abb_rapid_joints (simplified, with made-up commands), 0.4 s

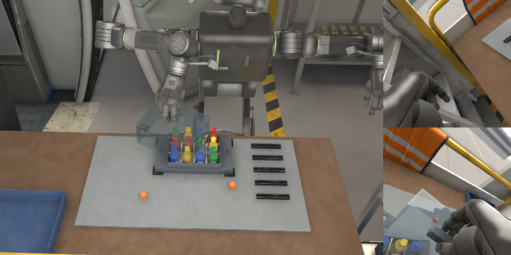R joints 137 45 -98 108 -98 95 -102, 500 -211 246, 5 -2 -100, 94 -35 5, 12, tips 16 31 126, 21 58 126, 3 57 126, -10 40 66, -21 39 59. L joints 139 91 -94 115 89 -87 24, 402 431 211, 6 0 -100, -100 1 -6, 20, tips 15 -22 124, 15 -72 126, 7 -43 74, -10 -40 66, -21 -39 59. Torso joints 203. Base. Camera 1336 -132 1087, -69 -2 -73, -3 100 0
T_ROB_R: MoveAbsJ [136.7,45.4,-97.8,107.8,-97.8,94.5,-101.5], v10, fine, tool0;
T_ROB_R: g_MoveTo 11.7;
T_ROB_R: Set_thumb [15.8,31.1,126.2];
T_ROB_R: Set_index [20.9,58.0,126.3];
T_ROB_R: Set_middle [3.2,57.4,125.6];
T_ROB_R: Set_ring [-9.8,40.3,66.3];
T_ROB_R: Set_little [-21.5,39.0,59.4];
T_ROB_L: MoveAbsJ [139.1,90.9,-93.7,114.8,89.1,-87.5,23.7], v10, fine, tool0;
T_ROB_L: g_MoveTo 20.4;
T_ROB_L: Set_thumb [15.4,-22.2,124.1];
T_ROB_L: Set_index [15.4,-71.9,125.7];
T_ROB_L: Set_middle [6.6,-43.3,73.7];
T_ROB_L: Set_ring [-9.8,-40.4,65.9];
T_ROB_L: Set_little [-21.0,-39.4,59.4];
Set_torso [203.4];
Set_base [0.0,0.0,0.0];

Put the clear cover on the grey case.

T_ROB_R: MoveAbsJ [134.9,44.7,-93.0,114.3,-94.6,88.2,-107.0], v200, fine, tool0;
T_ROB_R: g_MoveTo 0.0;
T_ROB_R: Set_thumb [15.9,41.9,123.6];
T_ROB_R: Set_index [20.5,51.7,124.4];
T_ROB_R: Set_middle [3.7,52.3,123.2];
T_ROB_R: Set_ring [-9.8,40.3,66.4];
T_ROB_R: Set_little [-21.4,39.1,59.9];
T_ROB_L: MoveAbsJ [139.1,90.9,-93.7,114.9,89.1,-87.4,23.7], v10, fine, tool0;
T_ROB_L: g_MoveTo 20.3;
T_ROB_L: Set_thumb [15.4,-22.3,124.1];
T_ROB_L: Set_index [15.9,-71.8,124.9];
T_ROB_L: Set_middle [6.5,-43.5,73.5];
T_ROB_L: Set_ring [-9.8,-40.4,65.4];
T_ROB_L: Set_little [-21.7,-39.4,58.9];
Set_base [0.1,0.1,0.0];
